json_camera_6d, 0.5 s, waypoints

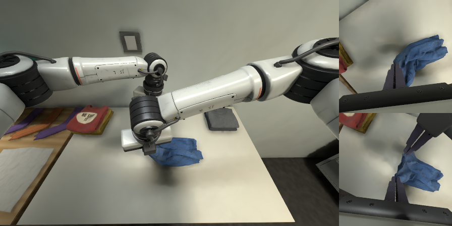R -80 137 459, -14 51 85, 96 -14 25, 4. L -82 54 540, -15 77 62, 96 26 -10, 3. Base. Head 3 46. Camera 572, 0 -70 -72
{"right": {"position": [-0.080, 0.137, 0.459], "rotation": [-0.248, -0.846, 0.472, 0.959, -0.143, 0.246], "gripper": 0.004}, "left": {"position": [-0.082, 0.054, 0.540], "rotation": [0.242, -0.579, 0.778, 0.959, 0.264, -0.102], "gripper": 0.003}, "base": [0.000, 0.000, 0.000], "head": [0.050, 0.798]}

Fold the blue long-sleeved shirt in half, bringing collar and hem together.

{"right": {"position": [-0.107, 0.142, 0.455], "rotation": [-0.316, -0.832, 0.457, 0.935, -0.192, 0.297], "gripper": 0.006}, "left": {"position": [-0.118, 0.060, 0.535], "rotation": [0.169, -0.591, 0.789, 0.976, 0.215, -0.049], "gripper": 0.000}, "base": [0.000, 0.000, -0.080], "head": [0.038, 0.795]}
